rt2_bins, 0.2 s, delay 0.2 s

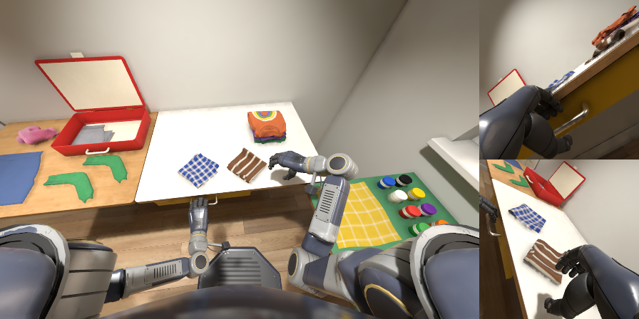R 440 -157 872, 15 19 -97, 60 76 24, 52, tips 15 13 125, 21 80 126, 4 81 125, -12 81 121, -27 83 109. L 350 155 712, 67 7 -74, -74 -8 -67, 42, tips 15 -19 124, 21 -75 126, 4 -75 125, -13 -76 122, -27 -78 110. Base. Head 0 54. Camera 105 0 1431, 58 0 -81, 0 -100 0

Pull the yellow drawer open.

0 128 128 128 128 128 128 116 128 128 128 128 128 128 128 128 128 128 128 128 128 128 128 129 128 127 128 128 128 143 128 128 128 128 128 128 128 128 128 128 128 128 128 128 128 128 128 128 128 128
